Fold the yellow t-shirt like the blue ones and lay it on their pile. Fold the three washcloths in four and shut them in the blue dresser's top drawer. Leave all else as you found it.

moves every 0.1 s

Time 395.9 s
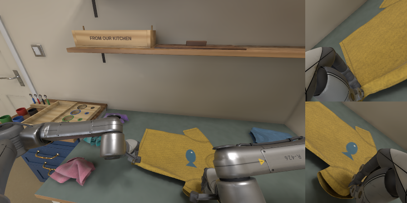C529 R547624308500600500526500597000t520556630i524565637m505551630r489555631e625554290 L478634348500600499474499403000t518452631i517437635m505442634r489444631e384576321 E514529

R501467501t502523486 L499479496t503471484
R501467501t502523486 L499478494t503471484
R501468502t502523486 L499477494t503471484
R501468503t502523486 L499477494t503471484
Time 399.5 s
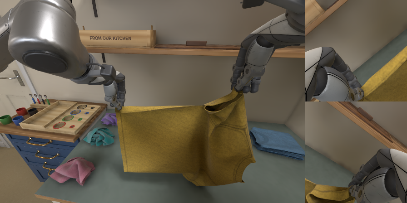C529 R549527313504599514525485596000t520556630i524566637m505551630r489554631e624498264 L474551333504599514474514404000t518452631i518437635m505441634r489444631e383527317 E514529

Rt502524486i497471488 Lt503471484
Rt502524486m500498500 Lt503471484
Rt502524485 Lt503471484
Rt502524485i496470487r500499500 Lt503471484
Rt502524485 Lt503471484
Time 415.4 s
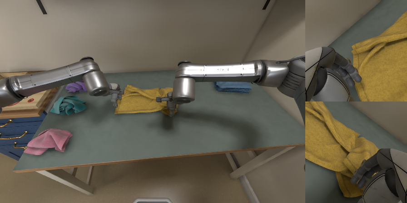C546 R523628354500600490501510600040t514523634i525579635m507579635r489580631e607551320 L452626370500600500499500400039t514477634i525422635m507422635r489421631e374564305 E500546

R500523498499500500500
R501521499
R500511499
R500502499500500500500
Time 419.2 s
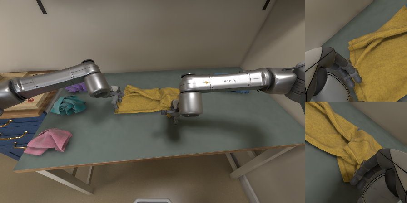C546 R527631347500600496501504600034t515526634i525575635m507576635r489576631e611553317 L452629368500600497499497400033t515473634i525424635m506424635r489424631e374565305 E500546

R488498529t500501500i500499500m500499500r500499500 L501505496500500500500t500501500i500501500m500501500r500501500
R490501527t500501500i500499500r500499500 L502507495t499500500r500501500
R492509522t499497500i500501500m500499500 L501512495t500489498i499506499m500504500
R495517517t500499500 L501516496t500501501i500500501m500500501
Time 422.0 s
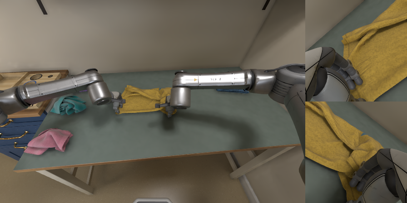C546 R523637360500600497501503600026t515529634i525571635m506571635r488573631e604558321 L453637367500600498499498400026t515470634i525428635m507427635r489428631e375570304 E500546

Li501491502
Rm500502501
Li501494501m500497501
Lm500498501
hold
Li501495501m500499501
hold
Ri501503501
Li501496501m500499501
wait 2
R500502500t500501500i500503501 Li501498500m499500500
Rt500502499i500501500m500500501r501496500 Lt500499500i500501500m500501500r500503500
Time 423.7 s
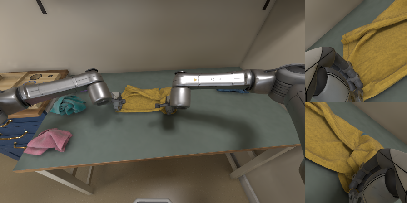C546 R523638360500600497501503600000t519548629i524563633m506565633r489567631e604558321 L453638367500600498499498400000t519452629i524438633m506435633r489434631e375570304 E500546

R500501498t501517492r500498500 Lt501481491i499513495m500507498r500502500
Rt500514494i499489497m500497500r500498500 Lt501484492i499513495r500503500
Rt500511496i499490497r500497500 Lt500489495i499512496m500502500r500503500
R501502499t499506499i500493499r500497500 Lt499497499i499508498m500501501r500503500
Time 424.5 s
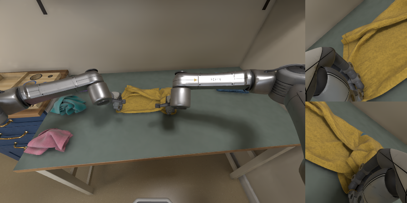C546 R523638361500600497501503600000t518546631i524562634m507562634r489561631e605558321 L453638367500600498499498400000t518453631i524440633m506439633r489440631e375570304 E500546

Rt500509497i499493498m500497500 Lt500491497i499507498m500503500
Rt502520491i498487495m500494498r500499500 Lt502480490i498513495m500506498r500501500
Rt502522489i498485494m499493497r500498500 Lt502478489i498515494m499507498r499502500
Rt503526486i498482492m499492496 Lt502477487i498516493m499507497
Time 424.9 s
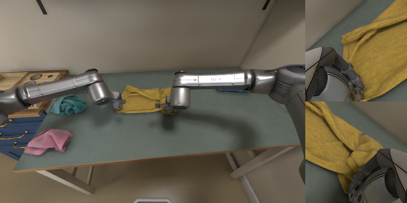C546 R523638360500600497501503600000t518548631i524562634m506559633r489559631e605558321 L453638367500600498499498400000t519449630i525441634m506444632r489441631e375570304 E500546

Rt503527485i498481492 Lt502477487i497518492r500502500
Rt503527485i498480491r500499500 L501502499t502477487m500504498r500502500
Rt503527485m500494497 Lt502477488i497519492m500503499
R499503499t503526486i495481492m500493498r500498500 L499502500t502477487
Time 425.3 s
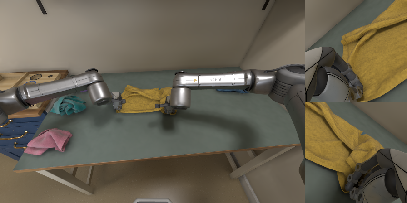C546 R523638360500600497501503600000t519553630i531557633m506559633r489558631e604558321 L452638367500600498499498400000t519447629i524440634m506448631r488443631e375570304 E500546

Rt502524487i491485494m500492497 Lt502476487i500521491r500501500
Rt502524487 Lt502477487m500503499r500502500
Rt502525486i492485493m500491496r499498500 L500502499t502477487
Rt502525486i494482492 Lt502477487i503523490
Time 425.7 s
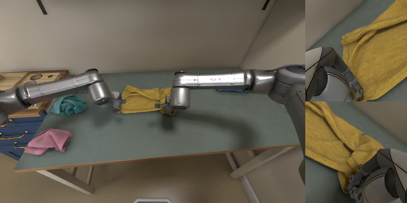C546 R522638360500600497501503600000t519553630i527558634m506559634r489556631e604558322 L453638367500600498499498400000t519447630i518439635m505449631r488445631e375570305 E500546

Rt502525486i494481491r500499500 Lt502476486
Rt502525486i493482492 Lt502476486
Rt503525485m500490496r500499500 Lt502476487
Rt503525485i494481491 Lt502476487i501523490
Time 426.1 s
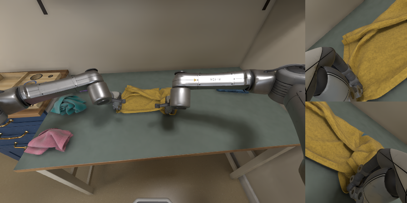C546 R522638360500600497501503600000t519553630i526559635m506558634r489555631e605558322 L453637367500600498499498400000t519447630i520439635m506449631r488445631e375570305 E500546

Rt503526485 Lt502477487
Rt503526485 Lt502476486m500502499
R501501498t502523487i492487494 L501502499t502476486i498524489r500501500
R503494496t502522487m499490496 L501496497t502476486
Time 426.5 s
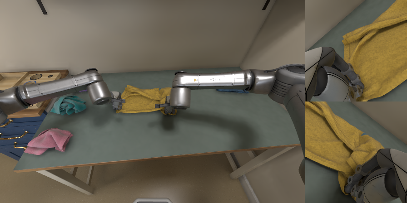C546 R523637360500600497501503600000t520557629i529555634m506558634r488554631e605558321 L452637367500600498499498400000t520446630i524439636m506449631r488446631e375569304 E500546

R505487493t502522487r500499500 L501490496t502476486m500502499
R507487491t502522487i493481491 L501488497499500501500t502477486
R508491488t502522487i493479490 L501491496t502477486
R509495486t502522487i493477489r500499500 L501495497t502477486
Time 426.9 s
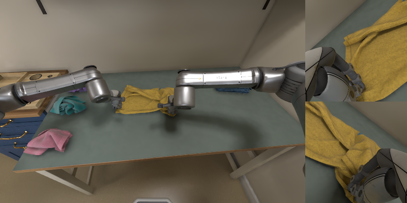C546 R525633356500600497501503600000t520558629i526562636m505548630r488553631e607555319 L452634366499600497499496400000t520445629i525439636m506450630r488446631e374567304 E500546

R510496485t502522486i495474488 L500497497t502477486
R509497486t502522486r500499500 Lt502477487m500502500
Rt502522486 Lt502477487r500498500
Rt502522486 L501499499t502477486
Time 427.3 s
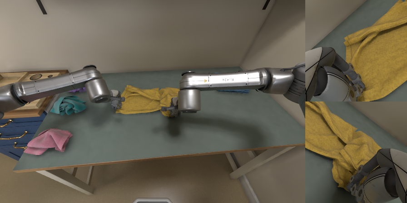C546 R528633352500600497501503600000t520558629i527561636m505548630r488552631e611554317 L452633365499600496499496400000t520445630i525439636m506450631r488445631e374567304 E500546

R500499499t502522486 L500499499t502477486m500502499r500499500
Rt502522486 Lt504482489i496521491m500501499
Rt505521486i494475489m500499500r500503500 Lt502489494i497517494m500499501
Rt503514491i495480492m501501501 Lt501494496i499514495m500497501
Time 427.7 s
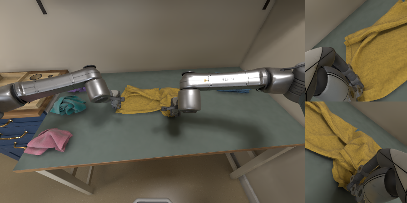C546 R528632351500600497501503600000t520558629i527561637m505548630r488554631e611554317 L452633365499600496499496400000t519447630i524439636m506450631r488445631e374567304 E500546

R502499494501500500500t501506495i496485494m501503502 L501498501501500500500t500499498i501511497m500496502r500498500
R504499489502500500500t500498499i497490497m501505503 L502496503t499507501i500503499m501493503r500496500
R506498487502500500500t498490502i498497500m500506503 L502496502501500499500t497517503i501494501m501488504r500492500
R506498487502500500500t498489502i499498500m500507503 L501498501502500499500t497514503i501495501m501491503r500495500
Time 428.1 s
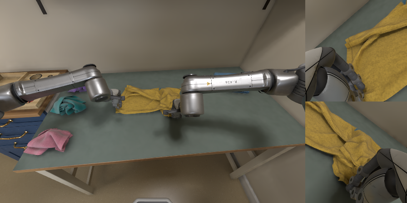C546 R530632348500600499501501600000t519552630i527559637m506551632r488555631e613554316 L453632366500600498499498400003t517458632i525438636m507440635r488439631e374567304 E500546

R505498487502500500500i499499500 L500499501t498512502i501493500m500492501r500494500
R505499487502500500500i499499500 L500499501t499505501i500497499
R505499487 L501499502501500500500t499505500i499495499m500494500r500494500
R505498487502500500500t502512496i498491497m500496499 L501500502t500503501i499497500r500496500
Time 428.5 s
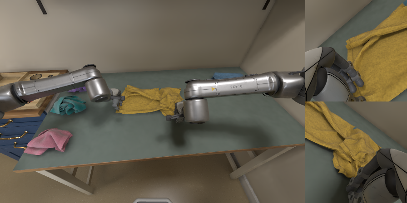C546 R532632343500600502501498600000t518545631i526558637m506556634r488555631e615554315 L453632367500600499499499400018t516467633i525432636m507434635r488433631e374567304 E500546

R503498492t498492502i500499500m500499501 L500499501501500500500t499505500i500495500m500494500r500494500
Rt498492502 L500499501501500500500t499503501i500497500m500496500
Rt499493502 L500499501502500500500t499505500i500495500m500494500r500494500
Rt499497501i499499499 L500500501t500501501i500499500m500498501r500498500
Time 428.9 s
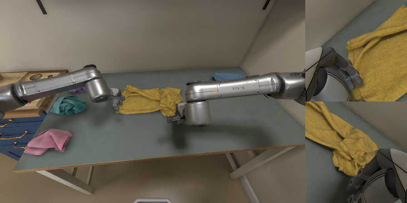C546 R532631342500600503501497600000t517540633i526557637m506555635r488555631e616554314 L453632368500600501499501400028t515472634i525427636m507427635r488427631e374567304 E500546

Rt500499501 L500499501t499504500i500496499m500496500r500496500
L500499501501500500500t500501500i500499499m500498500r500498500
Rt500501501 L501499501t499504500i500495500m500495500r500495500
Rt500502501i500499500 L500499501501500500500t499506500i500494500m500494500r500494500
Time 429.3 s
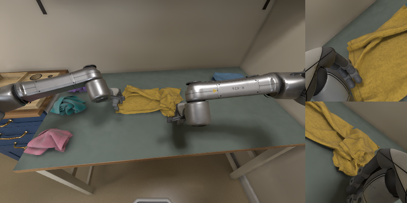C546 R532631342500600503501497600000t517539634i525556636m506555635r488555631e616554314 L453632369500600502499502400035t514475634i525423635m507423635r488422631e374567304 E500546

Rt500503501 L500499501
Rt501504501 Li500497500m500497500
Rt501505500
Rt501508497i499496498m500498499
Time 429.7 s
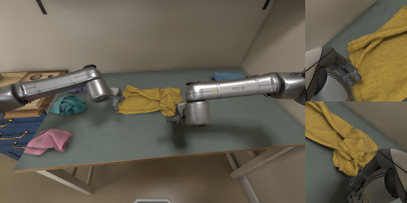C546 R532631342500600503501497600000t517543635i525555636m506555635r488555631e616554314 L453632370500600503499503400044t514479634i525419635m507419635r488419631e374567304 E500546

Rt502522491i497488495m500493497
Rt503526488i496485493m500492496 L501503498501500501500
Rt501516494i497490496m500496498 L501506498
Rt501505498i498495499m500499500 L501508498
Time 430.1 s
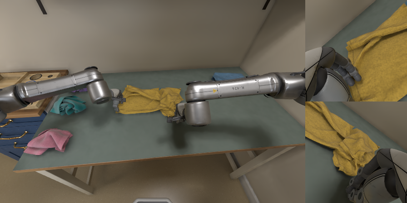C546 R532631342500600503501497600000t518547633i526555636m507553634r488555631e616554314 L453634369500600503499503400044t514479634i525419635m507419635r488419631e375568304 E500546

Rt500499500i499498500m500501501 L501507499
Rt500499499 L501504498
Ri500498499
hold
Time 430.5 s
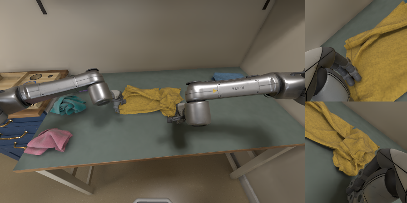C546 R532631342500600503501497600000t517543633i525553635m507553635r488555631e616554314 L453636369500600503499503400044t514479634i525419635m507419635r488419631e375569304 E500546

hold
Ri500501500
L500501500
hold
L500502499
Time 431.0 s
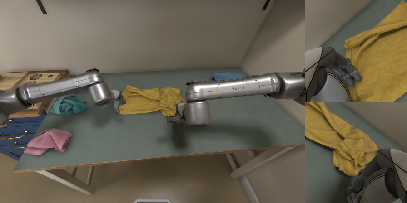C546 R532631342500600503501497600000t517542634i525552635m507553635r488555631e616554314 L453637369500600503499503400044t514479634i525419635m507419635r488419631e375570304 E500546

hold
hold
Rt501503499i501502500 L501500499
L501501499
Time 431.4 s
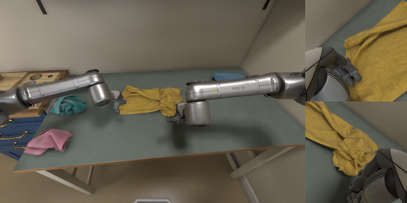C546 R532631342500600503501497600000t517542634i525552635m507553635r488555631e616554314 L453637369500600503499503400044t514479634i525419635m507419635r488419631e375570304 E500546

L500501499
L500502499
Lt500498500i500501500m500502500r500502500
Lt500495500i499502500r500504500
Lt501486498i499507499m500504499r500505500
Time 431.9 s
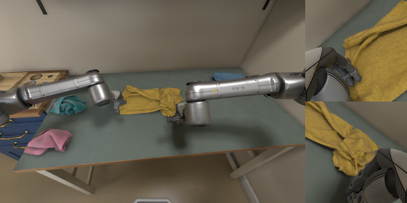C546 R532631342500600503501497600000t517542634i525552635m507553635r488555631e616554314 L453637369500600503499503400042t514479634i525420635m507420635r488421631e375570305 E500546

Ri500503501 Lt502477495i499512498m500506498r500504500
Lt502473493i499514497m500508498r500503500
Ri500502500 L500502499t501482495i499511498m500507499r500504500
Lt499496500i500505500r500505500
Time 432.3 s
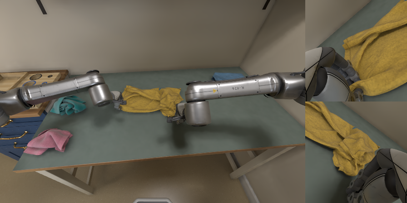C546 R532631342500600503501497600000t517542633i525553635m507554635r488555631e615554314 L453638369500600503499503400005t519453628i524434633m507428633r488426631e375570304 E500546

L500501498t498506503i500500501r500505500
Ri501502500 L500502499t497508503m500502501r500505500
L500503499t498507503i501499501r500504500
Lt498506502i501498501r500503500
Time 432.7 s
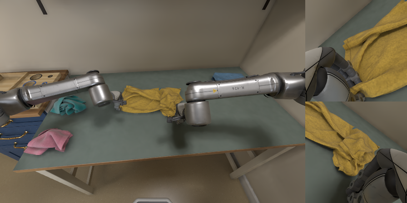C546 R532631342500600503501497600000t517542633i525552635m507554635r488555631e615554314 L453638370500600504499504400012t517461632i524434634m507430634r488433631e375571304 E500546

L500503498r500502500
Lt499504501r500502500
Lt499506501i501496501m500499501r500499500
Lt498510502i501493502m500497501r500494500
Lt498512502i501492502m500495501r500491500
Rt500502499 Lt498511502i500492502m500495501
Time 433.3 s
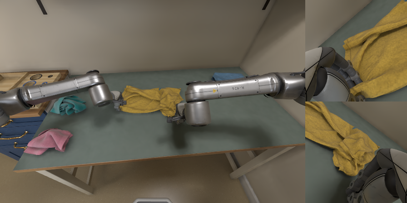C546 R532631342500600503501497600000t517542633i525552635m507554635r488555631e615554315 L453638370500600504499504400018t516465633i525432634m507429634r488429631e375571305 E500546

Lt498512501i500491501m500495501r500496500
Lt498512501i500491501m500496501
Lt498512501i501491501
L500503499t499505502i501497501m500500501r500502500
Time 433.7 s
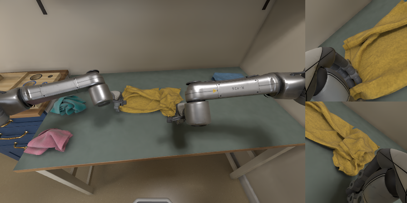C546 R532631342500600503501497600000t517542633i525552635m507554635r488555631e615554315 L453638370500600504499504400029t515471633i524426635m507426635r488425631e375571305 E500546

Lt500498500i500501500r500505500
Lt501486497i499508498m500503499
Lt502473492i499515496m500507498r500504500
Lt502476492
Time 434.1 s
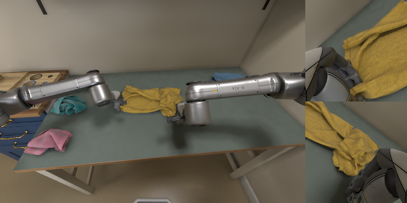C546 R532631342500600503501497600000t517542633i525552635m507554635r488555631e615554314 L453638370500600504499504400013t517459631i524432633m507428634r488430631e375571304 E500546

Lt502476489i499516495m500510497r500502500
Lt500484493r500503500
Lt500486494r500503500
L500502498t500484493i498514496m499506499r500504500
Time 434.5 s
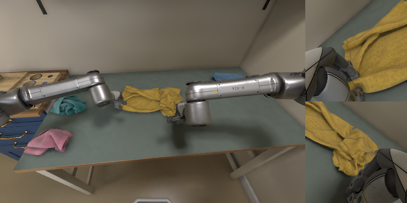C546 R532631342500600503501497600000t517542633i525552635m507554635r488555631e616554314 L453638370500600504499504400000t519450628i525435633m507434633r488433631e375571304 E500546

L500503498t500486494
Lt501483492i498516495m499507499r500503500
R500500499 Lt501482491i498517494m500507498r500503500
Lt501480490i498518493m500508497
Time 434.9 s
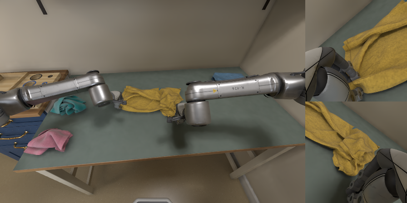C546 R532631342500600503501497600000t517542633i525552635m507554635r488555631e615554314 L453638370500600504499504400000t519451629i524435634m506436634r488437631e375571304 E500546

L500503498t502478489i498519493m500509497r500502500
Lt502478489i498520493
Lt502477488r500501500
Lt502476488i497521492m500510496r500502500
L501503498t502476487m500510496r500502500
Rt501503499 Lt502476487r500502500
L501503498t502475487m499511496r500502500
L501502497t502475487
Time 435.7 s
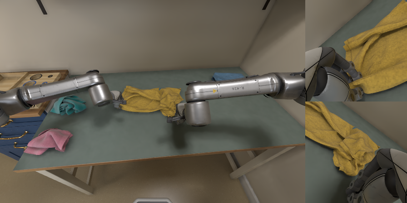C546 R532631342500600503501497600000t517542633i525552635m507554635r488555631e616554314 L453638370500600504499504400000t519450630i528437635m506437635r488441631e375570304 E500546

Lt502475486i494521491
L501503498t502475486m500511495r500501500
Lt503475486
Lt503474486
Lt503474486
Lt503474486
Lt503474486i493522491m499512495
Lt503474486r500501500
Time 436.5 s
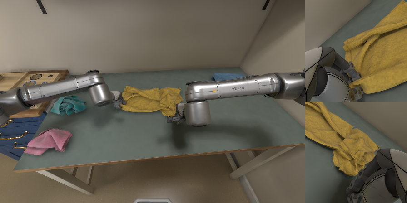C546 R532631342500600503501497600000t517542633i525552635m507554635r488555631e615554314 L453637370500600504499504400000t519450631i525436636m506439635r488443631e375570304 E500546

Lt503474486
R501494502499497500500t500501499i501505501m500501499r500501500 L498496495t503473485i497524489
R503486506498494500500t500501500i501506501m500502500r500502500 L497485491t503473485
R504480509498491500500t499496501i502510502m500507501r500506500 L499480487499501500500t503473485
